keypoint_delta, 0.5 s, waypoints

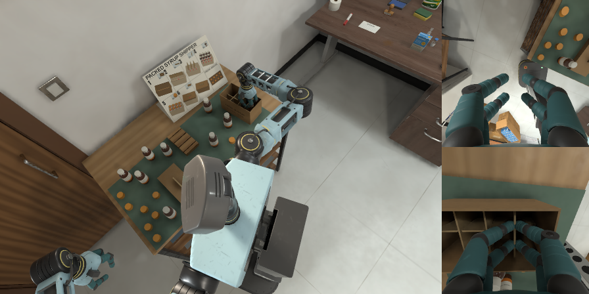R 20 1042 800, 2 100 -1, 78 -2 -63, 0, tips 19 -8 130, 19 6 131, -19 5 131, -19 -8 130. L -474 819 20, 0 100 0, 37 0 93, 20, tips 19 18 131, 19 -18 131, -19 -18 131, -19 18 131. Base. Camera 1148, -11 88 47, 99 12 0

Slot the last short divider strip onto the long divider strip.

R500518500497500503503500497t500510495i500484491m500481490r500517491 L500500500501500503498500495t500500500i500500500m500500500r500500500 B500500500
